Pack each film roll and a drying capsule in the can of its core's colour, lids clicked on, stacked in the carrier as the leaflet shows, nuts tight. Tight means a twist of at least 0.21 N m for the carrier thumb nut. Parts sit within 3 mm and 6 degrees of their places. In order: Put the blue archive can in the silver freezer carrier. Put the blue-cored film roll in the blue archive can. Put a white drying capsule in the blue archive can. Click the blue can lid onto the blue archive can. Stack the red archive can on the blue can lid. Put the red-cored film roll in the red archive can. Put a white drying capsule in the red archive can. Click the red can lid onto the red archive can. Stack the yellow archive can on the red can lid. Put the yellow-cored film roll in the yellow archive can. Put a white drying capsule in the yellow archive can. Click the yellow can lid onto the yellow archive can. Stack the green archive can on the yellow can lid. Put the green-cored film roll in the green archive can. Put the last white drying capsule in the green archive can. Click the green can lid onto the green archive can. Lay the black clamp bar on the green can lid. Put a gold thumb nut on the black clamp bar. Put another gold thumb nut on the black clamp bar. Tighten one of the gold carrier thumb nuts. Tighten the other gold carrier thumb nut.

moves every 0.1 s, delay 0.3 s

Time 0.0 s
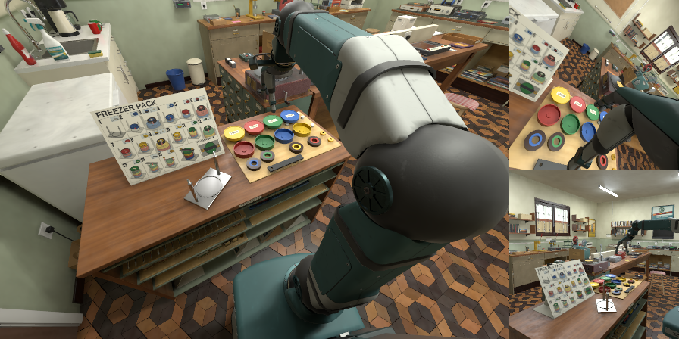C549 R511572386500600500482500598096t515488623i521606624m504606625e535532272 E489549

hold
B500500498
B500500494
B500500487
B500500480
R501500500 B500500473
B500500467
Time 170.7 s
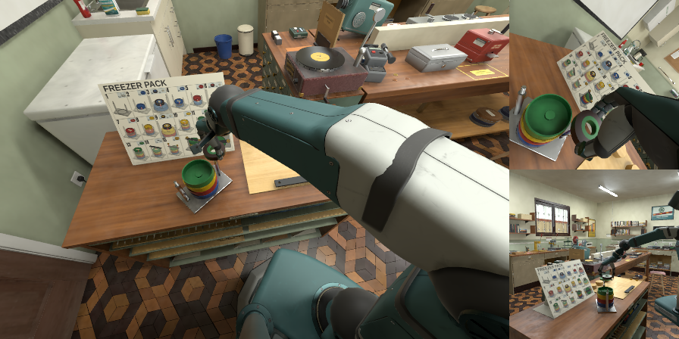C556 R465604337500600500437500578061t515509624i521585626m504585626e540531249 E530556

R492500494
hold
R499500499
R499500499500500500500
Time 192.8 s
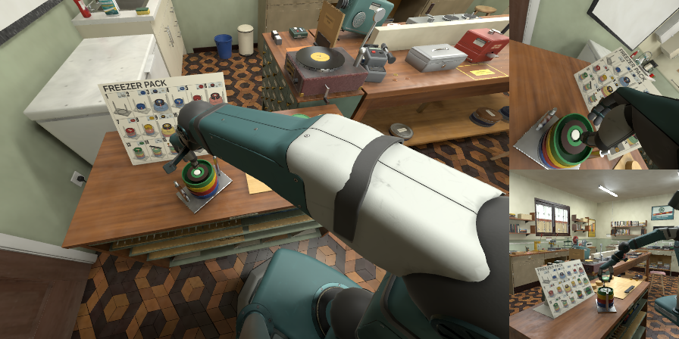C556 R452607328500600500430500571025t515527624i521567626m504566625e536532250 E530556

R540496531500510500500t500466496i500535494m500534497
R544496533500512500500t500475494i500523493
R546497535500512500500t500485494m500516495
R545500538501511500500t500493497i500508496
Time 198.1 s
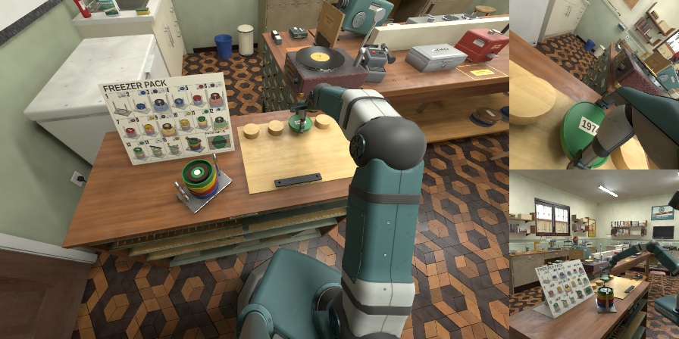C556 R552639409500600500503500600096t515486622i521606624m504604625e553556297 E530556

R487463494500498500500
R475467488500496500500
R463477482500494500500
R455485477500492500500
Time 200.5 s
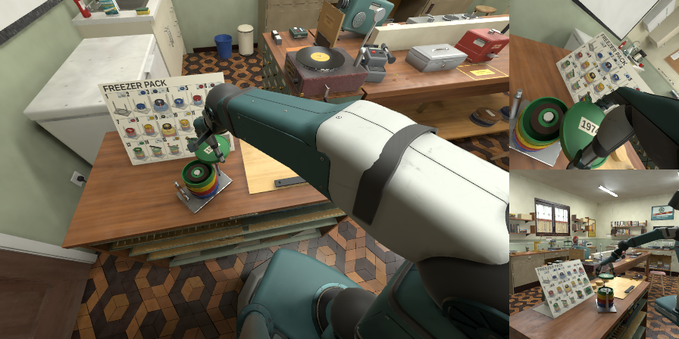C556 R463604338500600500437500578096t515485622i522604625m504603626e539532250 E530556

R490500491
hold
hold
hold
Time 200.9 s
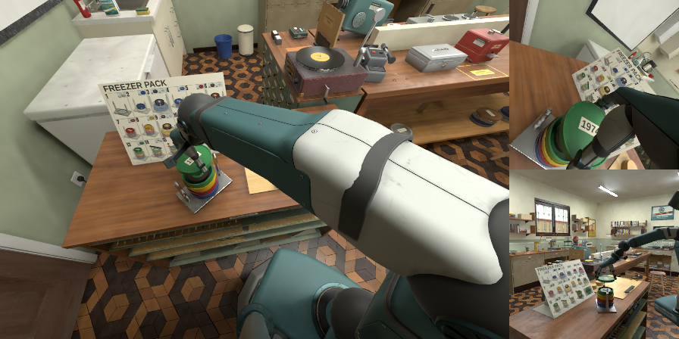C556 R453604329500600500429500571096t515485622i522604625m504603626e537532250 E530556

hold
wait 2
R500512500t501524505i499486503m500492500
R500524501t501526506i499485504m500491501
R499529501
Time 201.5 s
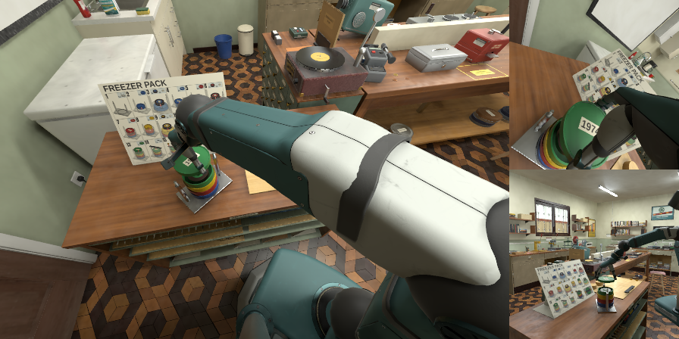C556 R452604329500600500430500571096t515485622i522604625m504603626e536532250 E530556

R499528500
R500522500
R501515500
R501511500
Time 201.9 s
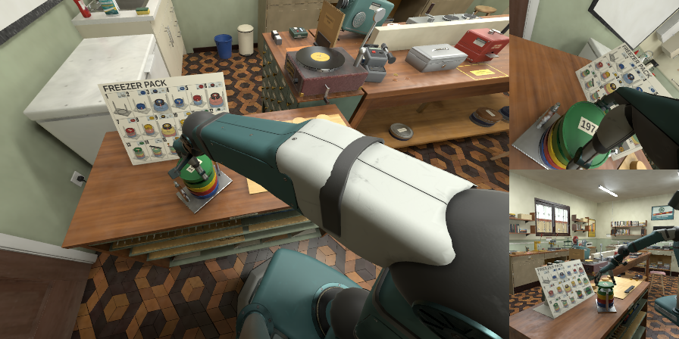C556 R452614329500600500430500571096t515485622i521604625m504603626e535533251 E530556

R500510500
R500511500
R500514500
Rt501529506m500493500
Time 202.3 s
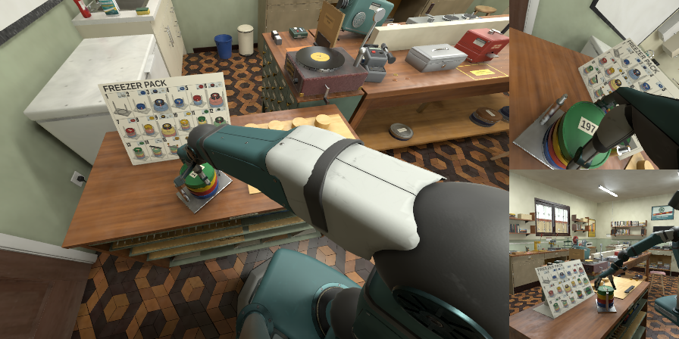C556 R452620329500600500430500571096t515485622i521604625m504603626e533533253 E530556

hold
R501513500
hold
R501511500
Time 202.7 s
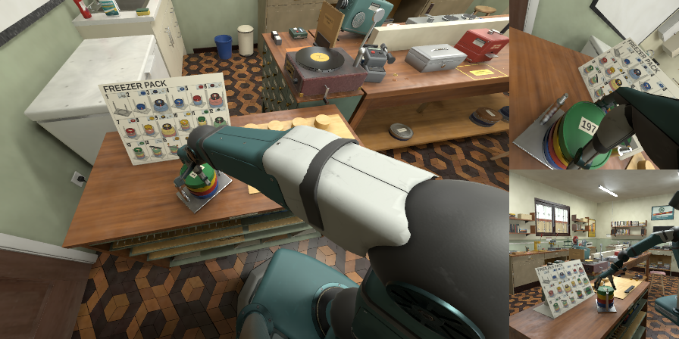C556 R451621329500600500430500571096t515484621i521604625m504602626e532534254 E530556

R500506500
R500501500
R501501500
R500501500
R500501500
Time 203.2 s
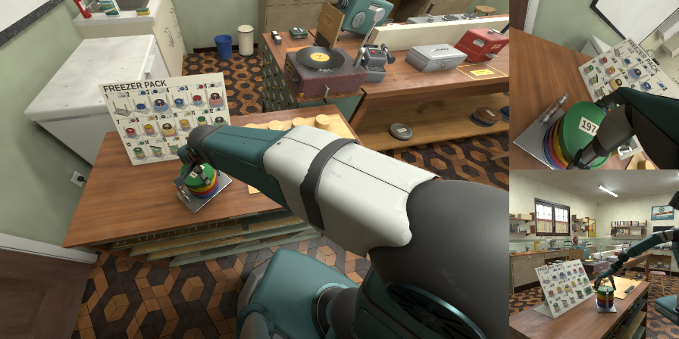C556 R451621329500600500430500571096t515485622i521604625m504602625e532534254 E530556

hold
Rt500521505i499488503m500494501
Rt500507502i500496501m500498500
Rt500499500i500501500m500501500
Rt500495498i500503499m500503500
Rt500495497i500505498m500505499
Rt500493496i500509495m500510496
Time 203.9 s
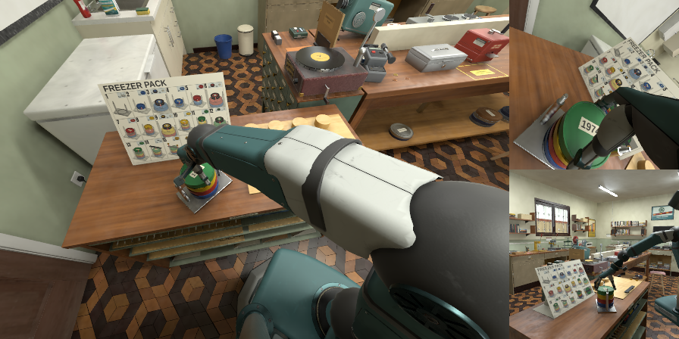C556 R452620329500600500430500571096t515485622i521604625m504603626e532534254 E530556

Rt500499498i500506496m500508496
Rt500502500i500507496
Ri500505497m501501499
hold
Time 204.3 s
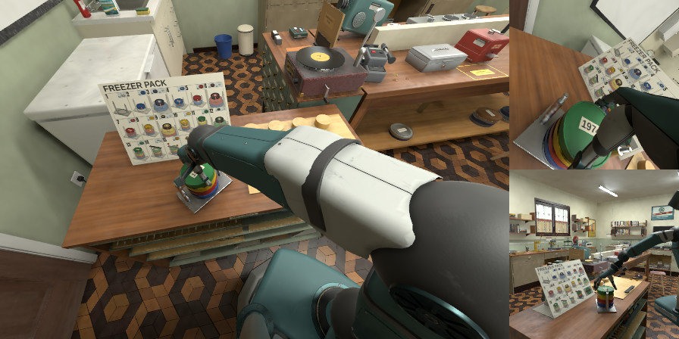C556 R452621329500600500430500571096t515478619i521609623m503609624e532534254 E530556

hold
hold
hold
hold
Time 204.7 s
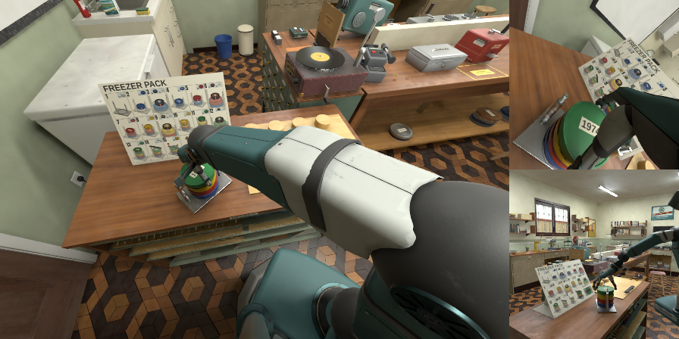C556 R452621329500600500430500571096t515481619i521611622m504613622e532534254 E530556

R500489500t500512506i500483504m500488504
R501477500
R504465501t500512504i500486502m500489503
R510462504500502500500t501510502i500489500m500489501
R525478511500505500500i500490500m500488500
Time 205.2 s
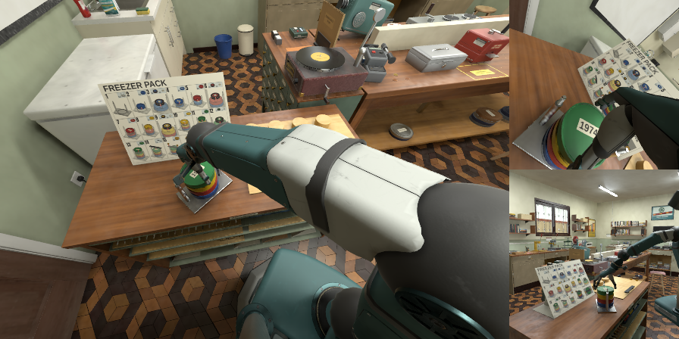C556 R452617329500600500430500571096t515485622i521603625m504608624e533533253 E530556

R540497517500507499500t500503500i500489500m500488500
R546507518500509499500t500502500i500489500m500488500
R548510516501509499500t500511500i500489500m500488500
R550511514501509499500t500511500i500495500m500488500
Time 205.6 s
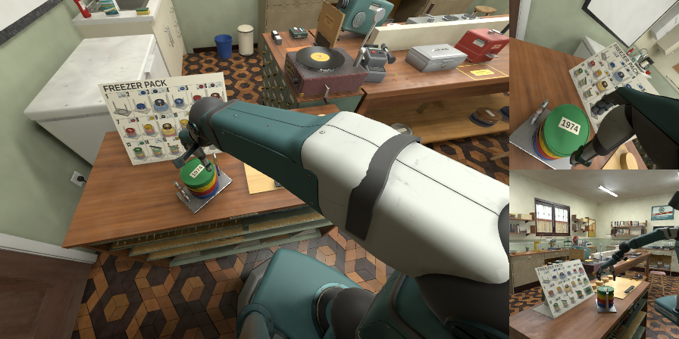C556 R460606332500600500433500575078t515497625i521587626m504593625e538532249 E530556

R551511513500510499500t500510500i500495500m500490500
R552511511500510499500t500510500m500495500
R552511508501509499500t500510500m500497500
R553511505501509498500t500510500
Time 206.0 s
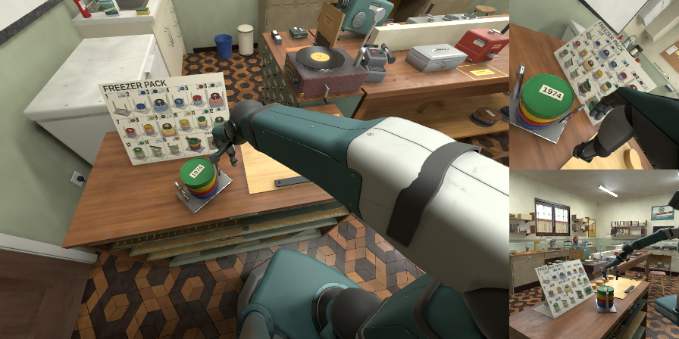C556 R480610338501600501444500583056t515507625i521576626m504578625e544530246 E530556

R553512503500510498500t500503499i500496499m500497499
R553512501500510499500t500503500i501500500m500499500
R553512498501511499500t500506499i500496499m500498499
R553512495500511499500t501514498i500493499m500496499
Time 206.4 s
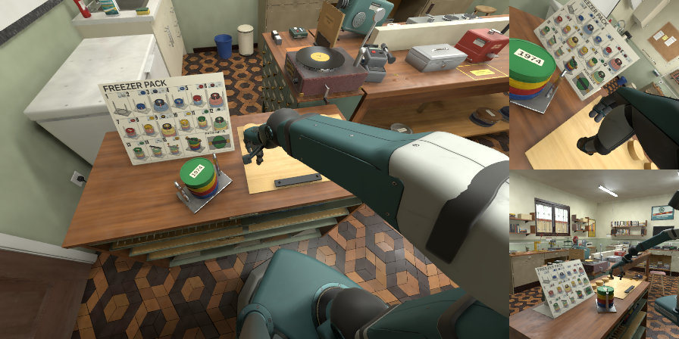C556 R502615340502600501457500590041t515518625i521573626m504574625e548530241 E530556

R552512493500510498500t500501500i500501500m500501500
R550515491500510498500
R545517489500509498500
R531519492500506499500
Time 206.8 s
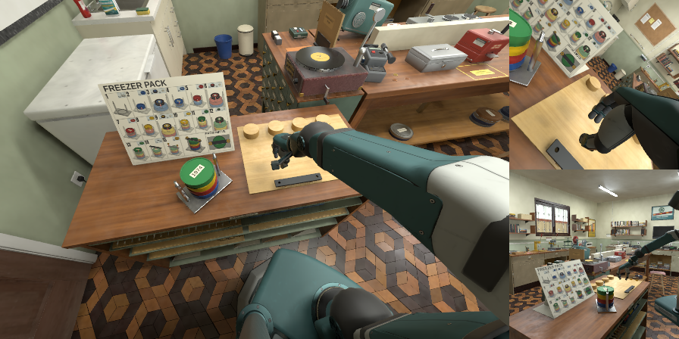C556 R523620338503600501473500596028t516526623i521568625m505571624e551529234 E530556

R517519496500503499500i500501500
R509513499
hold
hold
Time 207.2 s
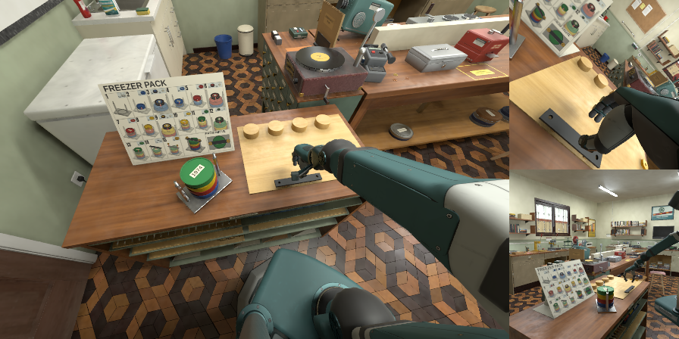C556 R538628335505600501484500599037t515521624i521573625m504574625e551530231 E530556

hold
R501500500
hold
hold
hold
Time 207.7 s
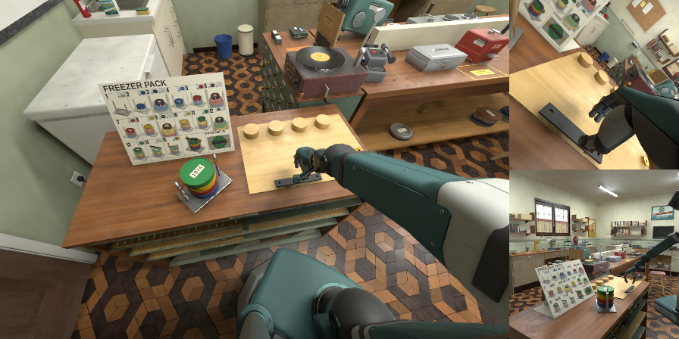C556 R540630334506600501484500599038t515521624i521573625m504574625e551530232 E530556

R500508500
R500517500
R501523500
R501524500
R500522500
R500517500
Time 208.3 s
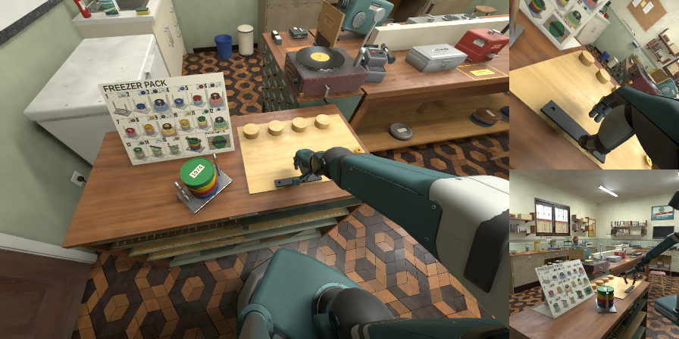C556 R540634334506600501484500599038t515521624i521573625m504574625e551529235 E530556

R500509499
hold
R500500500
hold
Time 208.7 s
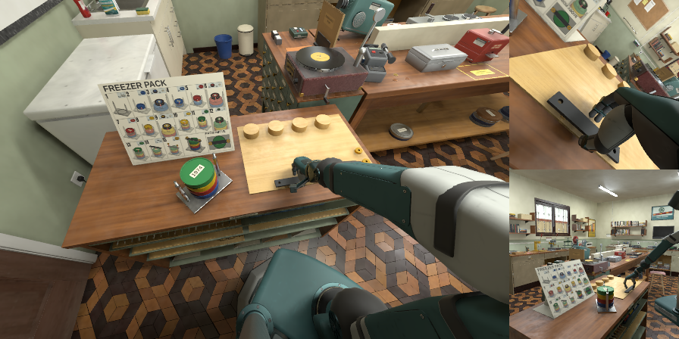C556 R540643334506600501484500599038t515521624i521573625m504574625e550530242 E530556

Rt500505500i500496500m500496500
hold
Rt500505500i500496500m500496500
Rt500504500i500496500m500496500
Rt500504500i500496500m500496500
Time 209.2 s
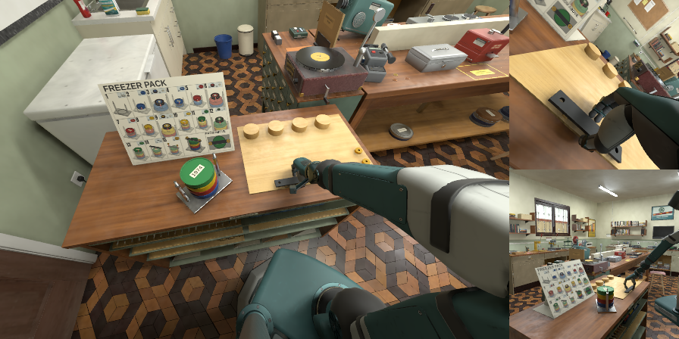C556 R540644334506600501484500599034t515523624i521571625m504572625e550530243 E530556

Rt500504500i500496500m500496500
Rt500502500i500499500m499500500
Rt500510497i500494498m500498499
Rt501517495i499490497m500496498
Rt502519494i499488497m500494498
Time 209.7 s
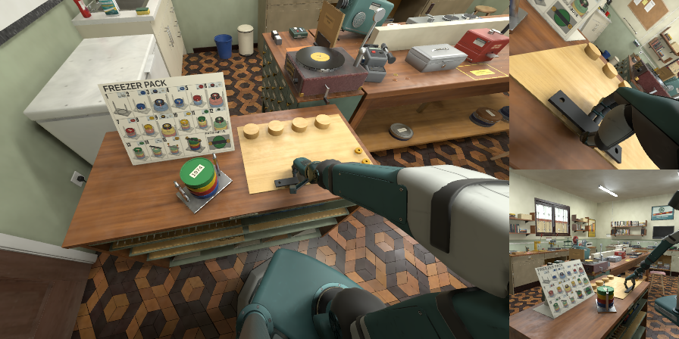C556 R540644334506600501484500599025t515527625i521567626m504567625e550530243 E530556

R500498500t502519494i499487496m500493498
R500488500
R499476500
R493466502500499500500
